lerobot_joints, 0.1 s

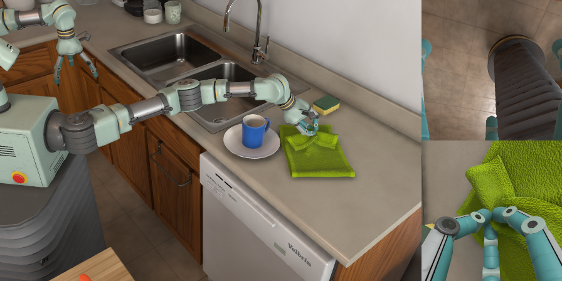R joints 89 44 78 48 91 69 -35, 349 -921 56, 16 -65 -75, -16 73 -66, 3, tips 0 -9 147, 10 3 148, -8 3 147. L joints 112 9 -91 82 -108 117 -56, 489 -14 130, 0 0 -100, 0 -100 0, 142, tips 0 82 147, 71 -41 147, -71 -41 147. Torso joints 285. Camera -857 -703 936, 78 9 -62, 12 -99 1
{"right_j1.pos": 89.4, "right_j2.pos": 43.7, "right_j3.pos": 78.2, "right_j4.pos": 48.4, "right_j5.pos": 91.4, "right_j6.pos": 68.7, "right_j7.pos": -35.5, "right_grip.pos": 2, "right_thumb_x.pos": 0.0, "right_thumb_y.pos": -9.3, "right_thumb_z.pos": 147.4, "right_index_x.pos": 9.7, "right_index_y.pos": 3.4, "right_index_z.pos": 147.8, "right_middle_x.pos": -8.0, "right_middle_y.pos": 3.3, "right_middle_z.pos": 147.5, "left_j1.pos": 112.0, "left_j2.pos": 9.2, "left_j3.pos": -91.1, "left_j4.pos": 82.0, "left_j5.pos": -108.2, "left_j6.pos": 117.1, "left_j7.pos": -55.6, "left_grip.pos": 100, "left_thumb_x.pos": 0.0, "left_thumb_y.pos": 82.0, "left_thumb_z.pos": 146.6, "left_index_x.pos": 71.1, "left_index_y.pos": -41.0, "left_index_z.pos": 146.5, "left_middle_x.pos": -71.1, "left_middle_y.pos": -41.0, "left_middle_z.pos": 146.5, "t1.pos": 284.6}

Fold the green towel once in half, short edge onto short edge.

{"right_j1.pos": 88.8, "right_j2.pos": 43.5, "right_j3.pos": 77.9, "right_j4.pos": 46.5, "right_j5.pos": 91.2, "right_j6.pos": 68.1, "right_j7.pos": -32.9, "right_grip.pos": 26, "right_thumb_x.pos": 0.0, "right_thumb_y.pos": 20.1, "right_thumb_z.pos": 127.8, "right_index_x.pos": -25.0, "right_index_y.pos": -14.4, "right_index_z.pos": 117.9, "right_middle_x.pos": 25.6, "right_middle_y.pos": -14.7, "right_middle_z.pos": 117.6, "left_j1.pos": 112.0, "left_j2.pos": 9.2, "left_j3.pos": -91.1, "left_j4.pos": 82.1, "left_j5.pos": -108.2, "left_j6.pos": 117.1, "left_j7.pos": -55.6, "left_grip.pos": 100, "left_thumb_x.pos": 0.0, "left_thumb_y.pos": 82.0, "left_thumb_z.pos": 146.6, "left_index_x.pos": 71.1, "left_index_y.pos": -41.0, "left_index_z.pos": 146.5, "left_middle_x.pos": -71.1, "left_middle_y.pos": -41.0, "left_middle_z.pos": 146.5, "t1.pos": 284.6}
